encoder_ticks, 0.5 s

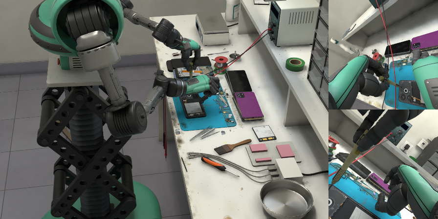R joints 18 20 -73 93 122 56 -87, 429 51 816, 61 12 -79, 77 16 62, 16, tips 17 25 106, 17 68 107, 6 44 74, -10 41 66, -21 39 60. L joints 21 37 -59 127 -8 -107 88, 363 139 890, 6 8 -99, -84 -53 -10, 6, tips 15 -35 124, 24 -56 125, 6 -58 125, -10 -41 61, -21 -40 55. Torso joints 342. Base. Camera 75 -1509 1888, 9 81 -58, 99 -12 -1
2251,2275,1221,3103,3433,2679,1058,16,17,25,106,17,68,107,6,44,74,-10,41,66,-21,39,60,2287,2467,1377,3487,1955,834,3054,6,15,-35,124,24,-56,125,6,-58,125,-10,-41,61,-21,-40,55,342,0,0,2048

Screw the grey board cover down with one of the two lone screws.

2251,2275,1221,3102,3433,2679,1058,16,17,25,107,17,68,108,6,44,74,-10,41,66,-21,39,60,2300,2668,1354,3570,2058,1158,2867,0,16,-40,124,23,-54,124,6,-56,125,-10,-41,61,-21,-40,55,343,0,0,2048
